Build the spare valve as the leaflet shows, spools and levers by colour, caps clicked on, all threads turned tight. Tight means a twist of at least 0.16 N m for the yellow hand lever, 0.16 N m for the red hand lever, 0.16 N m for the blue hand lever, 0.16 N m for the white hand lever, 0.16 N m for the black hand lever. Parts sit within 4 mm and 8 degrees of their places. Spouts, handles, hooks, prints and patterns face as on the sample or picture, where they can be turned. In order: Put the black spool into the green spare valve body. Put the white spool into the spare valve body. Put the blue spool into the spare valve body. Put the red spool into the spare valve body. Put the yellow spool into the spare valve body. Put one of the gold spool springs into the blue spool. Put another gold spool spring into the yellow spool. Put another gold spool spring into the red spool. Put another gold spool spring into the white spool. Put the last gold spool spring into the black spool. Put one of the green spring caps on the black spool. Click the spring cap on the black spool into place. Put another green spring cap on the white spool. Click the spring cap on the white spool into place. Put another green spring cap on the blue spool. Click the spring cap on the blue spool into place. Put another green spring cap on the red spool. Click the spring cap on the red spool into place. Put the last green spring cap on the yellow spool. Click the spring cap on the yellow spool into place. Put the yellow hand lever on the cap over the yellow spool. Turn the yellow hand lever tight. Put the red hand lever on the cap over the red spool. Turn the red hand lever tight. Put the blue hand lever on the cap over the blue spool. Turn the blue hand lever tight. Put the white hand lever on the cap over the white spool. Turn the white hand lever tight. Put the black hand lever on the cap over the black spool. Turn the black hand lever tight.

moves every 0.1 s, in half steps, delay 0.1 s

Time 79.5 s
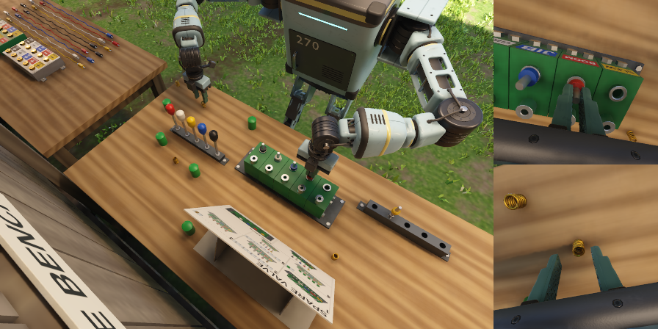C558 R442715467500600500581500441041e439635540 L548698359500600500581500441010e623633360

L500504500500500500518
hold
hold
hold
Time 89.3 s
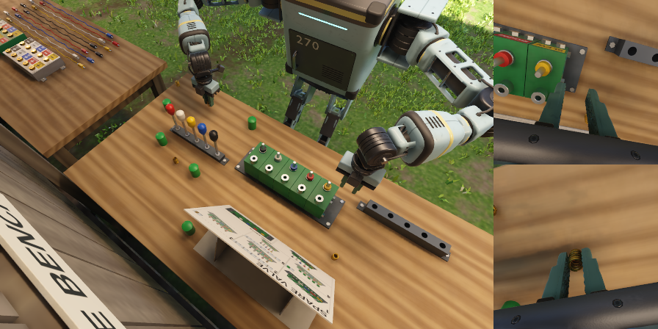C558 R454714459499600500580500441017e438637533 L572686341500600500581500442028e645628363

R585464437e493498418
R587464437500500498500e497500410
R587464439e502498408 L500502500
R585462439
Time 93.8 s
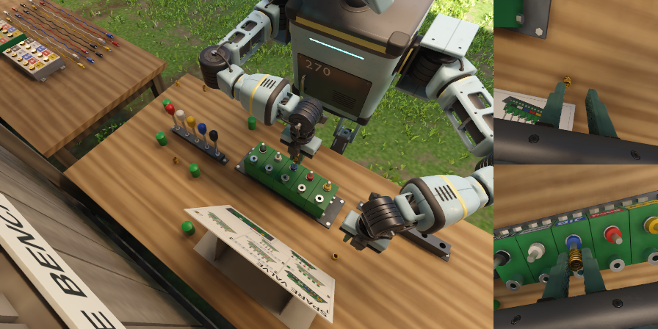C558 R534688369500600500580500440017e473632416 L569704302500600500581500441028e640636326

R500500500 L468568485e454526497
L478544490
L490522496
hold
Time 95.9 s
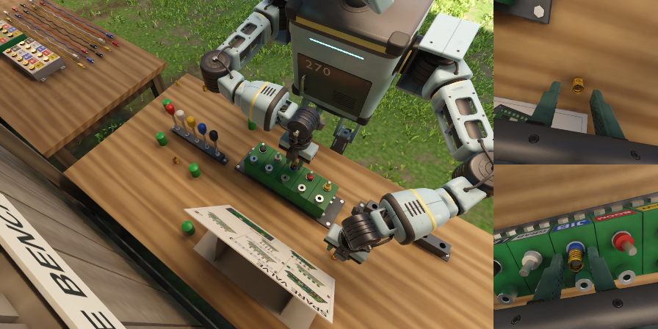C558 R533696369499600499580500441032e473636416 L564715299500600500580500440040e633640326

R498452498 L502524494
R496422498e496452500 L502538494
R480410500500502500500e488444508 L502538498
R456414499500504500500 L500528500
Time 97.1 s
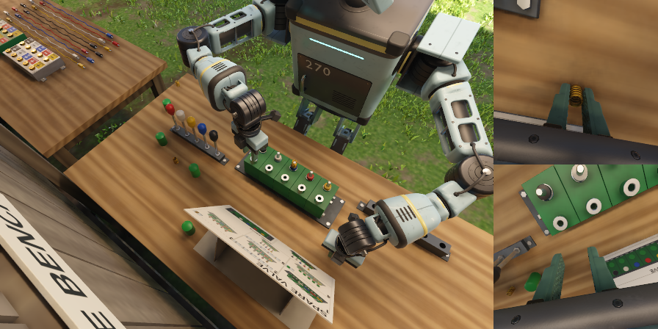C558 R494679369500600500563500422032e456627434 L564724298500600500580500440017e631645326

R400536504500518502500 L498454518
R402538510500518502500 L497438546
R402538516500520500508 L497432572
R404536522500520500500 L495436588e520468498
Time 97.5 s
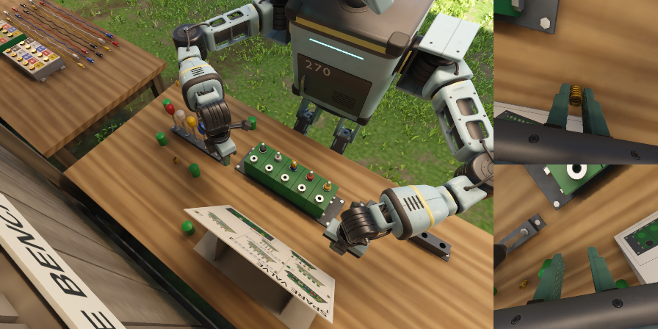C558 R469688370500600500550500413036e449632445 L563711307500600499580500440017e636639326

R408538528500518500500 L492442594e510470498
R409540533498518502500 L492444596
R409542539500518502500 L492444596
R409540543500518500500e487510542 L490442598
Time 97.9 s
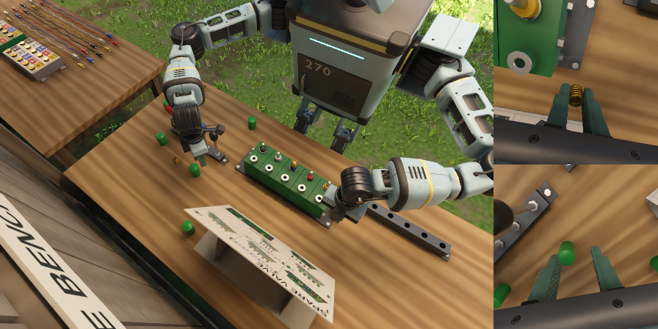C558 R449697377500600500537500407040e446636454 L561698328500600499580500441017e637633325

R411540543500518500500e489508538 L490444598
R411540545500520500500 L492444594
R415542543500518500500 L495464576
R417540541500518502500 L495492548
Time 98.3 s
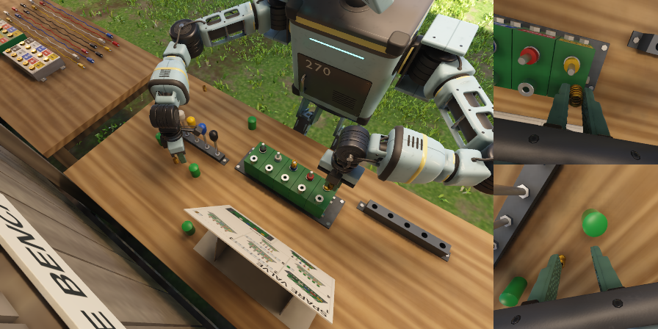C558 R432705386501600500525500403040e444638460 L560687346499600499580500440017e634630325

R435540531500516502500 L498510524
R464536517500512502500
R488526506 L500502500502500500500
R498512502 L500500500
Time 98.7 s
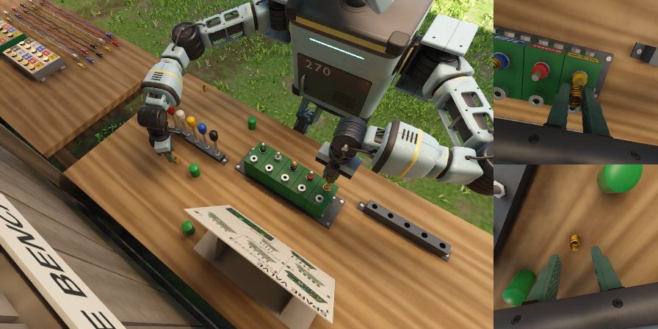C558 R420713391500600500515500401040e444641463 L559688350500600499580500440017e631630325

hold
R500500500
hold
L502504498
L506508494
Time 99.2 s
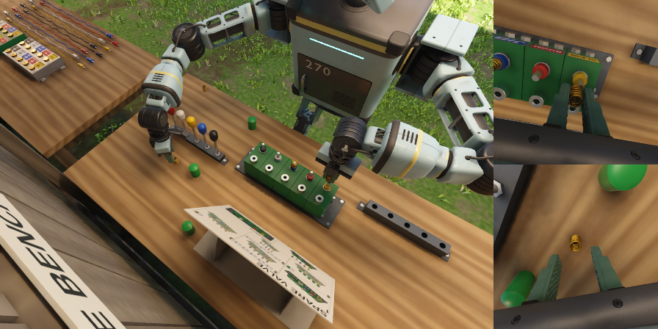C558 R420714391500600500515500401040e444642463 L559688351500600500580500440017e631630325

L506512494
L504514494
L504518496
L502524498e502504500
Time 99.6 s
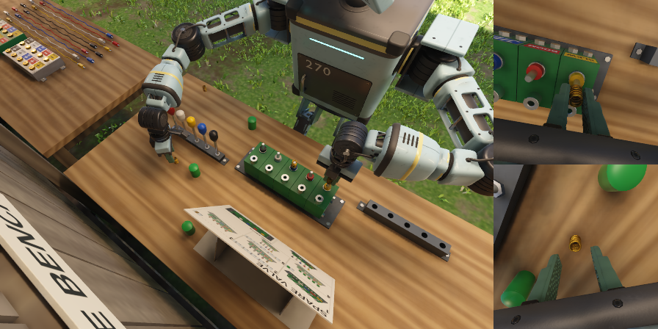C558 R420714391500600500515500401040e444642463 L561691349500600500580500441017e633632325

L500526500
L498524500
L500518500
L500508500
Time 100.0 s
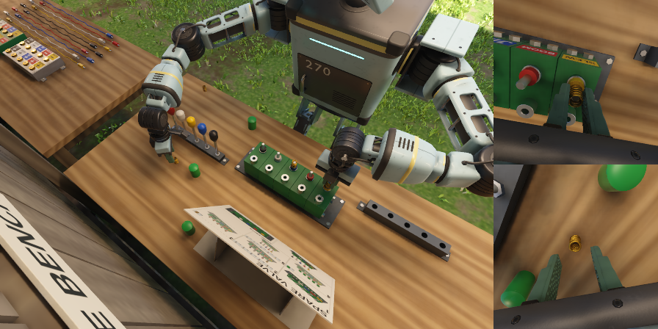C558 R420714391500600500515500401040e444642463 L561696349500600500580500441017e633633325

hold
hold
L500502500500500500515
hold
hold
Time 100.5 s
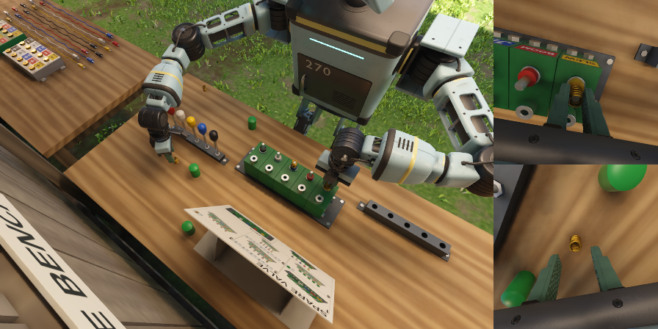C558 R420714391500600500515500401040e444642463 L561696349500600500580500441018e633634325

hold
R500500500 L500496500
R504506500 L500482500
R508516500 L500462500
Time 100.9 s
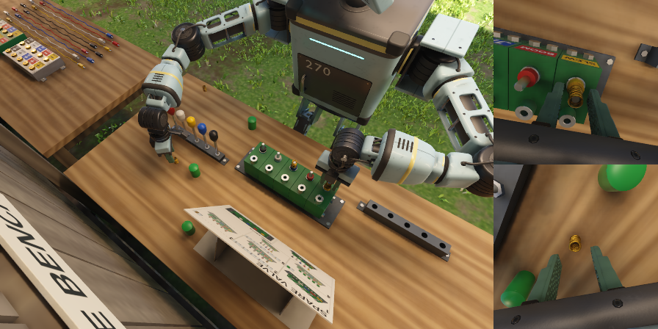C558 R420714391500600500515500401040e444642463 L561696349500600500580500441032e633633325

R508530500 L502434498
R506540500e504512494 L508412492
R504536500e504510494 L524408472
R502524500500502500460e502508496 L543424453
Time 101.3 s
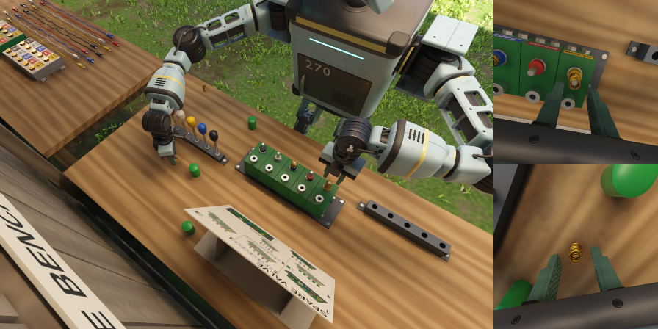C558 R422719391500600500515500401040e445644462 L561683348500600500580500440032e634628325

R502510500e502504500 L559460435
L569496425
L573518419500498500500
L571532423
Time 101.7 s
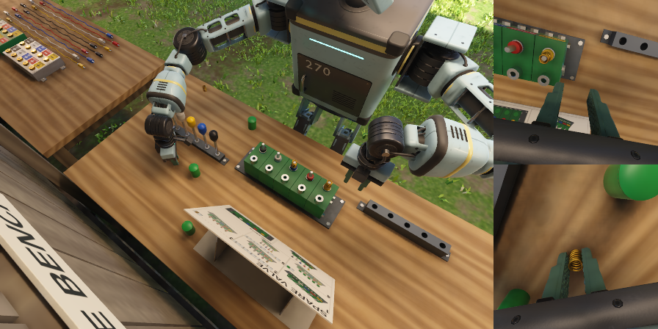C558 R422722391500600500514500401017e445645461 L573673335500600500580500441032e649624328

L571536421e568510527
R498496500 L569534423e560506527
R500482500 L567534425e550508525
R504464498 L565534429e540508521
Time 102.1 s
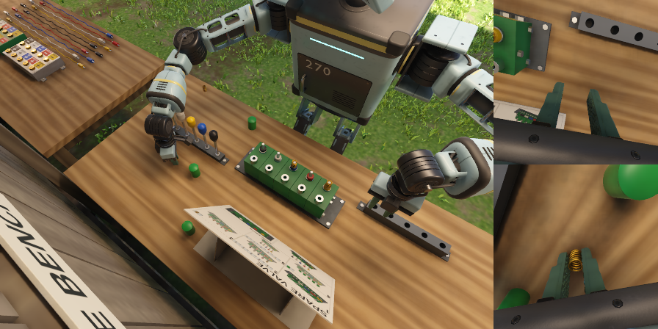C558 R422722391500600500514500401017e445645462 L591681317500600500581501441032e666627335

R516434490498498498500 L551524445500498500500
R534418481500496498500 L531514466
R559422467500488500500 L514504484
R583450457500482500500e504476474
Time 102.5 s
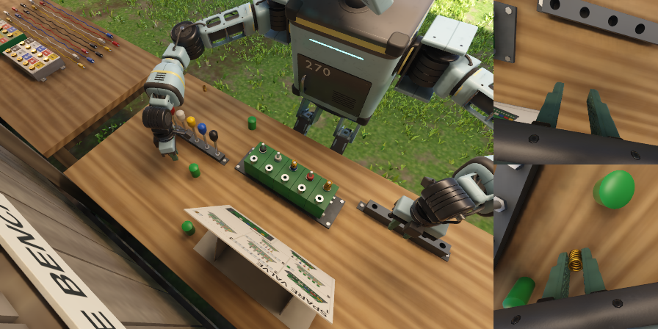C558 R427707388500600499517500401017e443639462 L600686307499600501581501442032e670628337

R595468450500480500500e509484462 L500502498
R597478448500480498500e513492452
R599486448502480498500e517498446
R599482448500480500500e519496444
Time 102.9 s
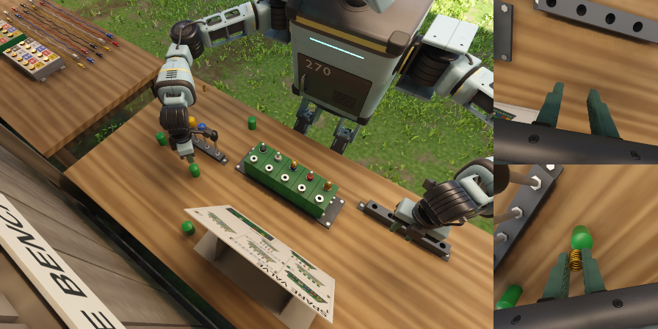C558 R445701379500600500530500404017e445637456 L601686306500600501581501442032e670628337

R603484450500480500500e523496442
R605484454500480498500e527496442
R605482460500480498500
R607484468500482500500
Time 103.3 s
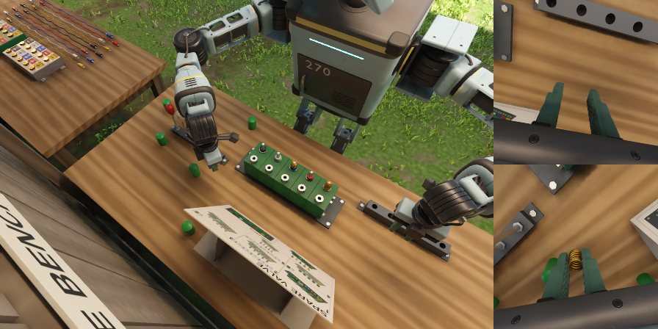C558 R467697369500600500544500410017e450636443 L601686306500600500581500442032e670628337

R608486476498482500500
R610484482498480500500
R610486488500480498500e535492451
R612486490500480498500e541490449
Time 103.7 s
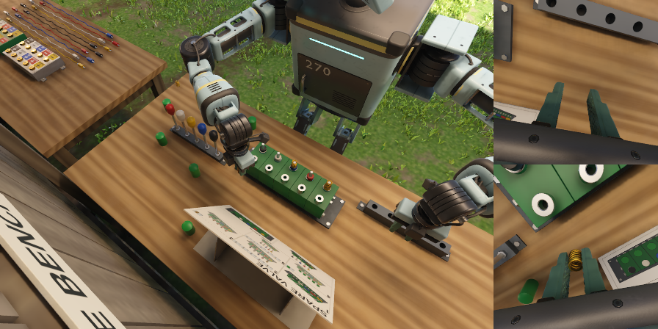C558 R494694363500600499558500419017e459635429 L601686306500600500581500442032e670628337

R612486492500480500500e545494449
R612484492500482500500e551494447
R612486494500482498500
R610484494500480498500
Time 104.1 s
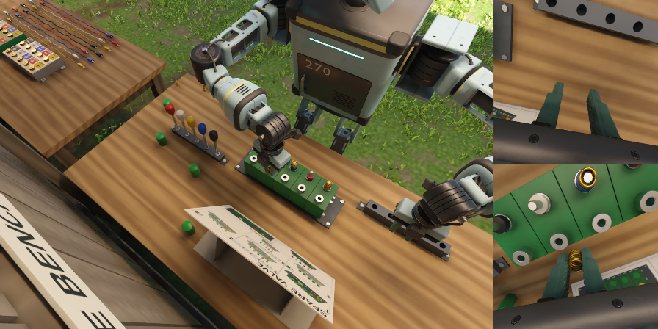C558 R519691361500600500569500428017e470634418 L601686306500600500581500442032e670628337

R610486494500480500500
R606488494500482500500
R580490495500486500500
R552492499500492500500
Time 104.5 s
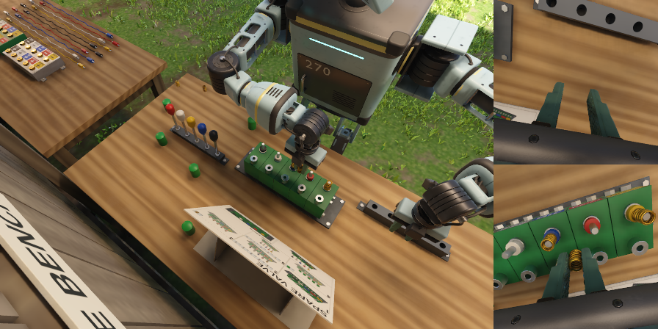C558 R542688360500600500579500438017e484633409 L601686306500600500581500442032e670628337

R524496498
Re504492498
hold
hold
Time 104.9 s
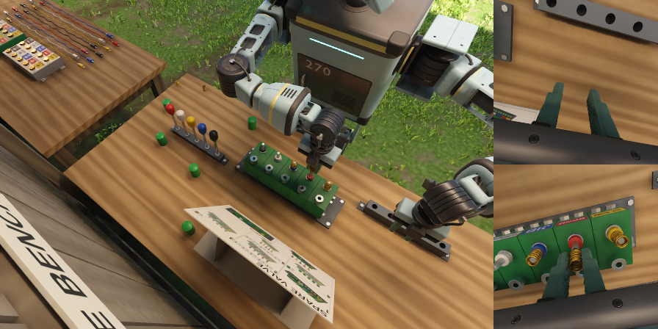C558 R546687359500600500580500440017e486633407 L601686306500600500581500442032e670628337

R500506502
R500512502
R498516500500498502500
R498518500
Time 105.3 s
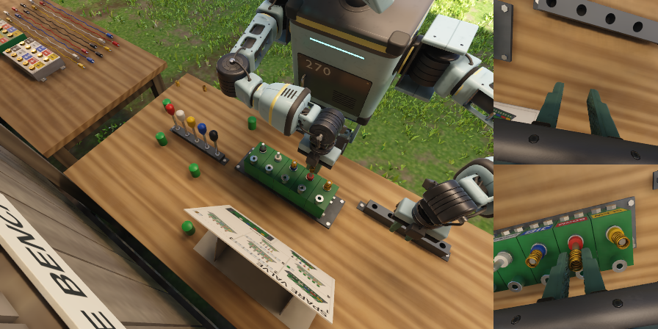C558 R546688360500600500580500440017e486633407 L601686306500600500581500442032e670628337

R500522500
R500526500
R500524500
R500520500
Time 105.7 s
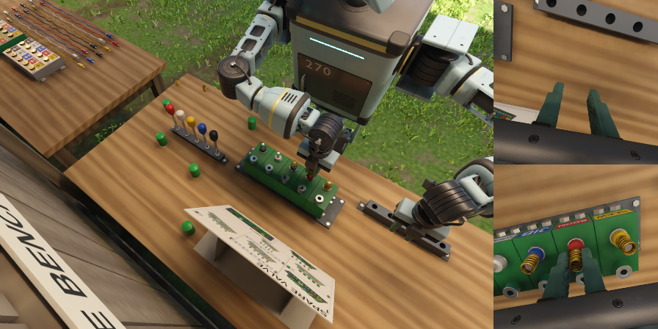C558 R546693360499600500581501441017e486635408 L601686306500600500581500442032e670628337

hold
R500504500
hold
hold
R500504500500500500515
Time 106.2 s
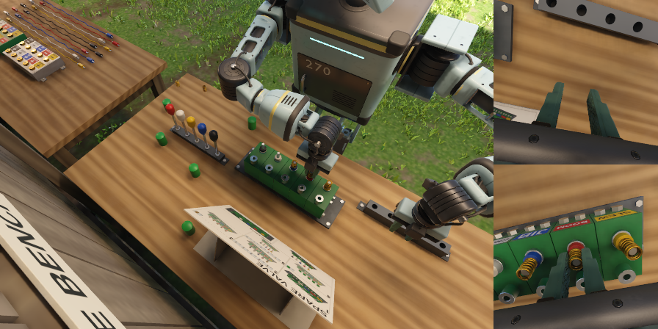C558 R546695360499600500580501441017e486637408 L601686306500600500581500442032e670628337

hold
hold
hold
R500490500
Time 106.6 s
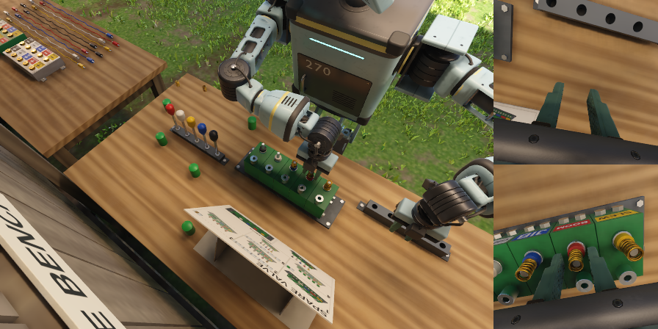C558 R546696360499600500580501441032e486637408 L601686306500600500581500442032e670628337

R500474500
R498448502
R496420504
R482408514e478446508
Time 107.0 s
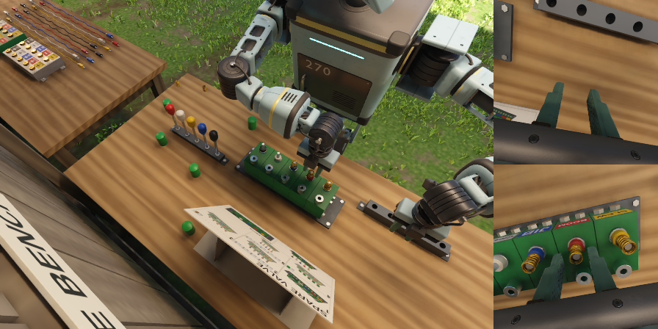C558 R546688360499600500580500441032e485632408 L601686306500600500581500442032e670628337

R464416529500498500500
R441442547500494500500
R425478559500490500500
R419510565502488498500
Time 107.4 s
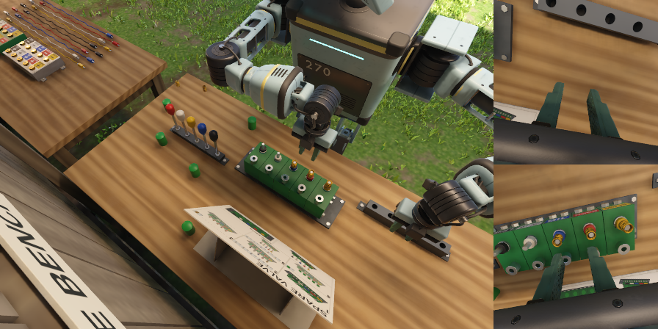C558 R536672367499600499582500443032e473625415 L601686306500600500581501442032e670628337

R419530567502488500500
R421536567502490500500e429518577
R419538567500490500500e433516583
R419538565500490500500e439518587
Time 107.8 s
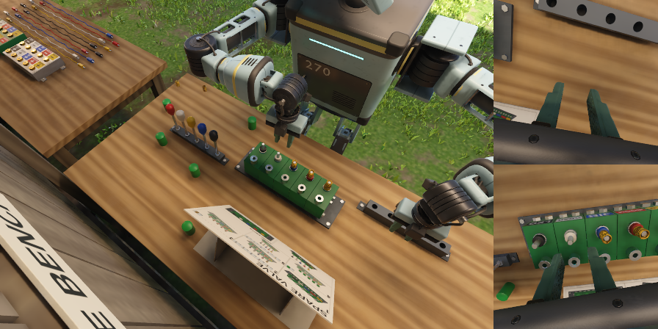C558 R519678382500600499587500450032e456629432 L601686306499600500581501442032e670628337

R421538565502490500500e447520589
R419534565500490500500e452516597 L500498500
R419536565500490500500e458516603
R419538565500490500508e466514605
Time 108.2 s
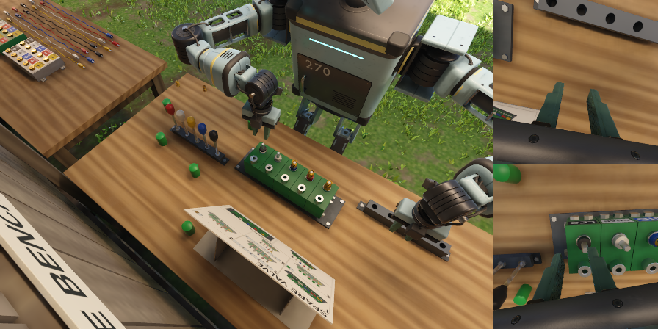C558 R503685394500600499590500456032e448632448 L601686306499600500581501442032e670628337

R421536565502490500500e474510606
R419536567502492500500e480508608
R421536565500492502500e488504608
R421538567500490502500e496502606
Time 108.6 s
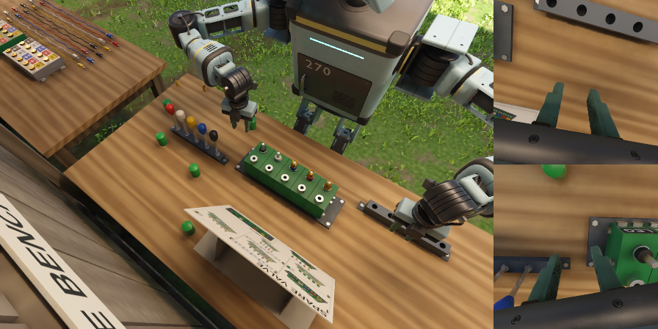C558 R483694410500600500593500464040e441635478 L601686306500600500581501442032e670628337

R419534565500490500500
R419536565500490500500
R419536565500490502500
R421536565500490502500
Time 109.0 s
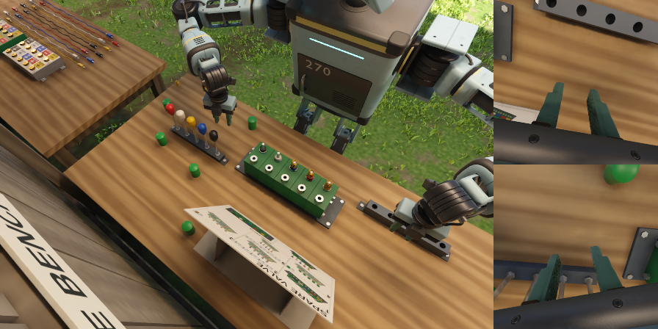C558 R468701423500600500595500470040e442635495 L601686306500600500581501442032e670628337

R419536565500490500500
R421534565500490500500
R423534563500490500500
R435528553500492502500
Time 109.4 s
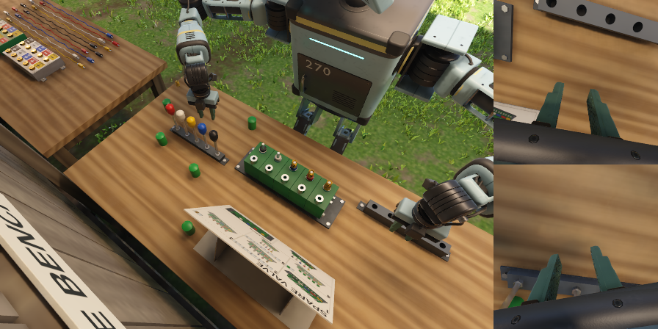C558 R449710439500600500598500478040e447633514 L601686306500600500581501442032e670628337

R453520537
R474512522500498500500
hold
hold
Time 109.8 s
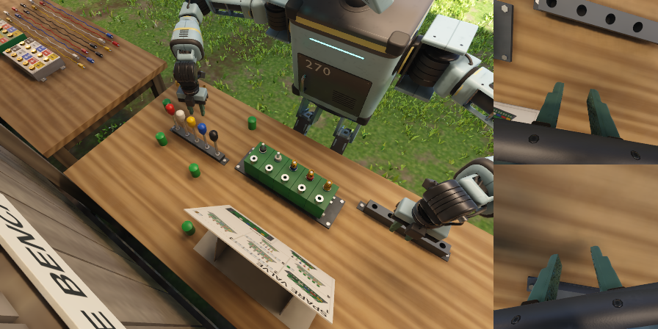C558 R440714446501600500598499481040e449633518 L601686306500600500581501442032e670628337

hold
hold
B500500499
B502500492
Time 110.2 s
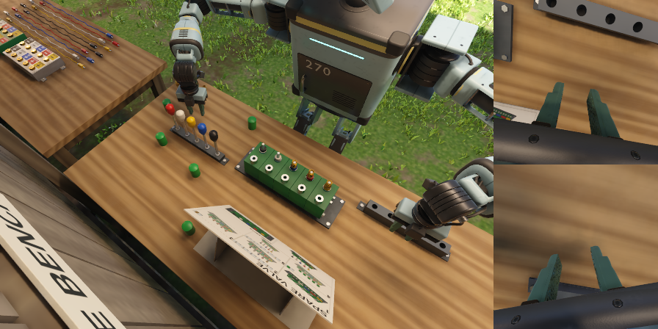C558 R440714446500600500598500481040e449633518 L601686306500600500581500442032e670628337

B506501478
B510502462
B514502449
B517502439
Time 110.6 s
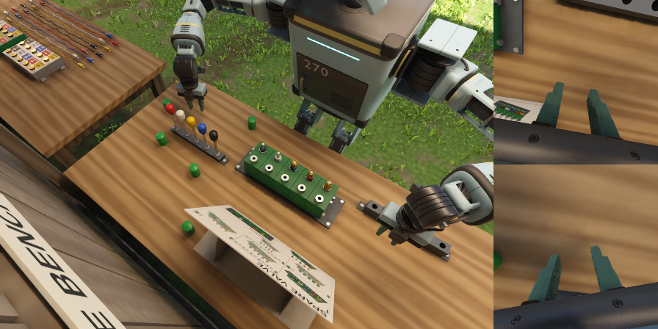C558 R438714457500600500596500471040e455633528 L584686302500600500575501434032e656628325

B519502432
B520503429
B519503433
B517502439
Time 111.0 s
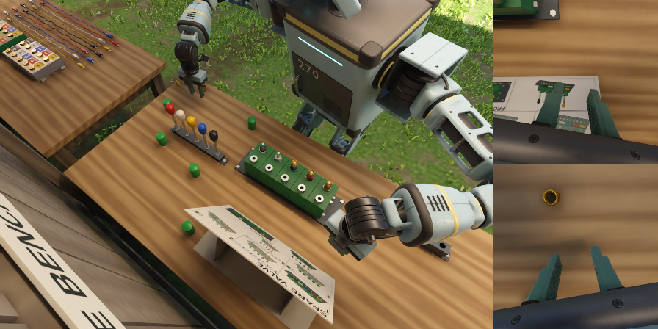C558 R438714479500600500588500452040e469633545 L547686297500600501559500420032e623628304

B514502447
B511501458
B507501474
hold
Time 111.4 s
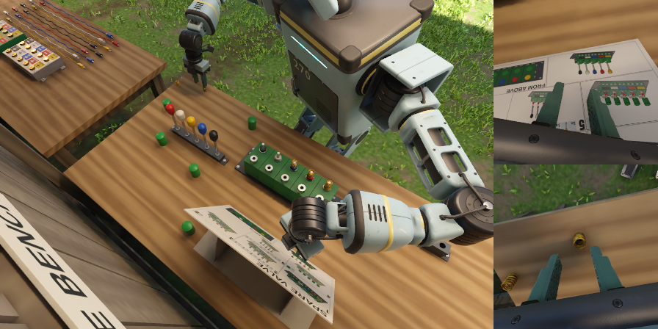C558 R440714493500600499581499441040e479633554 L525686298500600500548500412032e601628296

hold
hold
hold
hold
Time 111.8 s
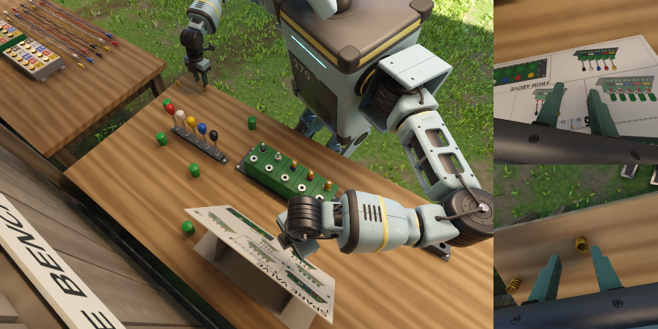C558 R440714493500600499581500441040e479633554 L525686298500600500548500412032e602628296

hold
hold
hold
R504506500500502500500
R510516500
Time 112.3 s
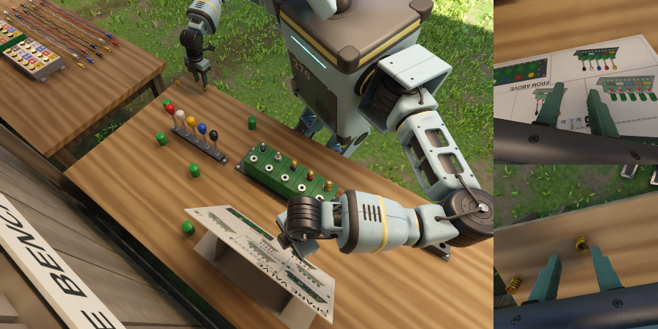C558 R440714493500600500581500441040e479633554 L525686298500600500548500412032e601628296

R510530500500502500500
R508538500
R504534500
R500522500
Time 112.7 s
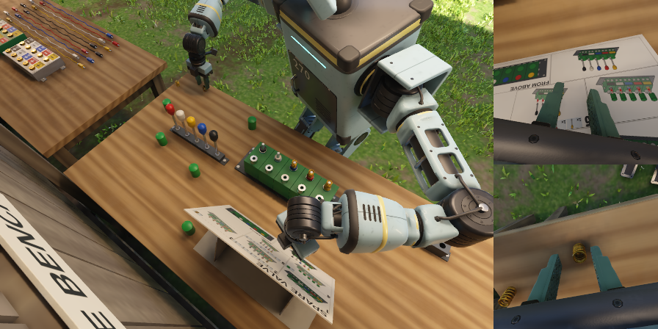C558 R442721493500600500580500440040e478634553 L525686298500600500548500412032e601628296

R500510500
R500504500
hold
R500500500500500500460
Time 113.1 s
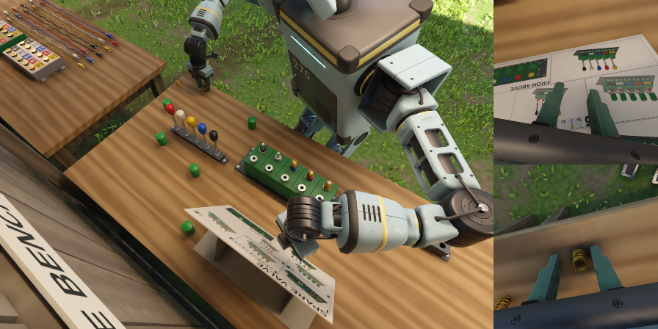C558 R442723493500600499580499440040e478635553 L525686298500600500548500412032e601628296

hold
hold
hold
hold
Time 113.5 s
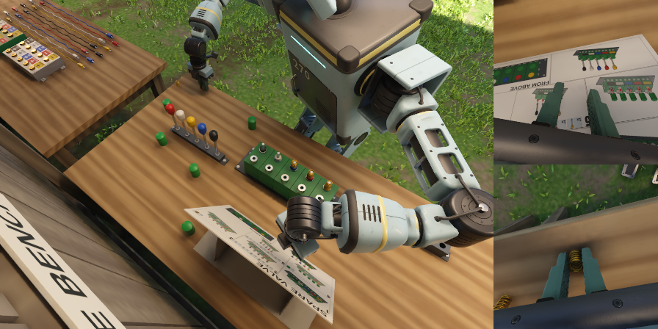C558 R442723493500600499580499440017e478635553 L525686298500600500548500412032e601628296

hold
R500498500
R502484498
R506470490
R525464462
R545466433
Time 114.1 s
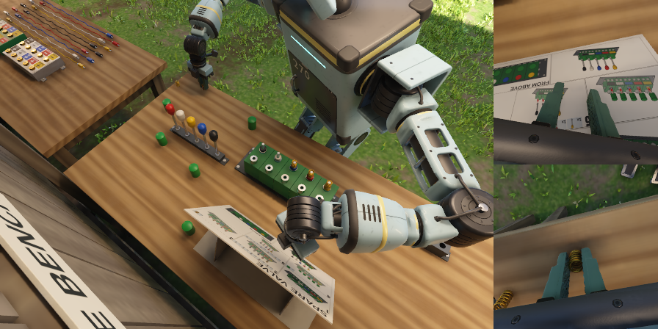C558 R443719492500600499580500440017e478634553 L525686298500600500548500412032e601628296

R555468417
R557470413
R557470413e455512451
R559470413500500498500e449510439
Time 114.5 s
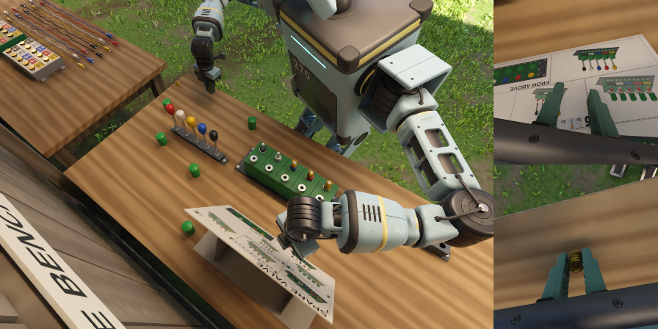C558 R454712476500600500580500440018e473636548 L525686298500600500548500412032e601628296

R559472413
R559472411
R557472415
R559470415
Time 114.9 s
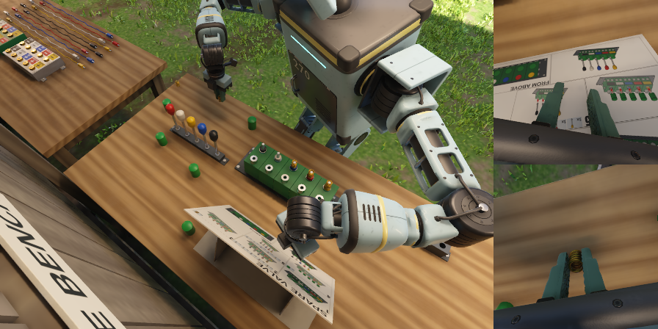C558 R468705455500600500580500440017e459641528 L525686298500600500548500412032e601628296

R559470413
R559470413e462506385
R559470413e470500381
R559470413e480500380
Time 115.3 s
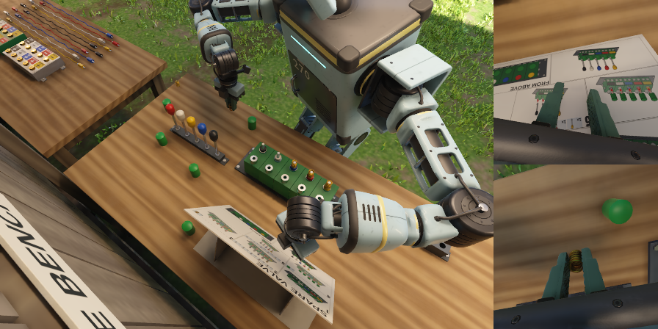C558 R479699438500600500580500440017e452642510 L525686298500600500548500412032e601628296

R559470413500500498500e490500378
R559470415e498496378
R557470415
R559470413
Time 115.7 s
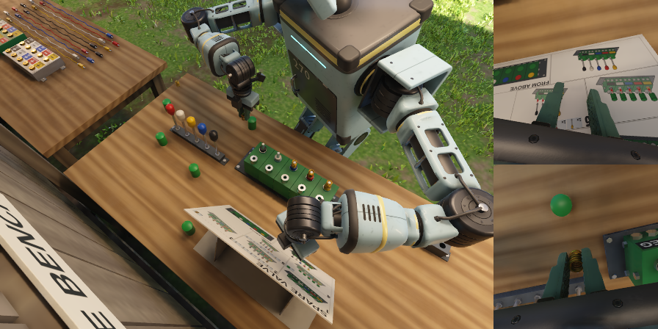C558 R492693420500600500580500440017e449642484 L525686298500600500548500412032e601628296

R559470413
R557472415
R557470415
R557472415
